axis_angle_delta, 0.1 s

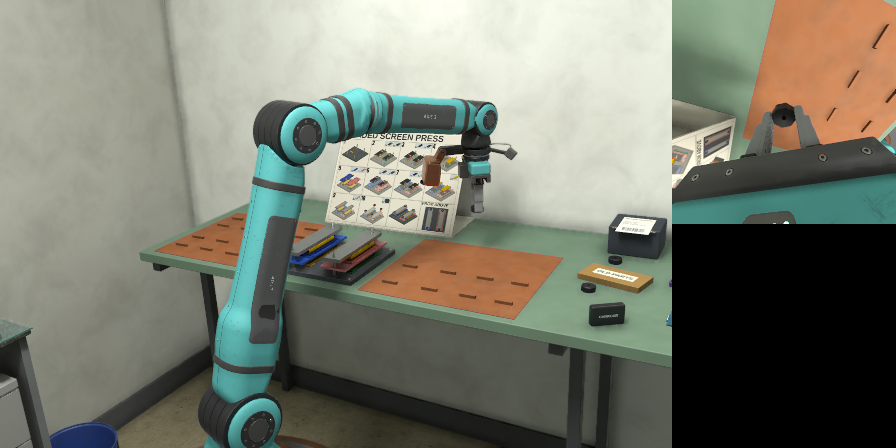R 633 -466 137, 0 -1 -100, -97 -24 0, 30. Base. Camera -1101 -532 683, 92 23 -32, 22 -97 -7

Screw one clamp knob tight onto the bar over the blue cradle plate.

position: -1.9 6.5 0.2; rotation: 0.05 0.03 1.00 9.5; gripper: 2.5
base: 0.0 0.0 0.0
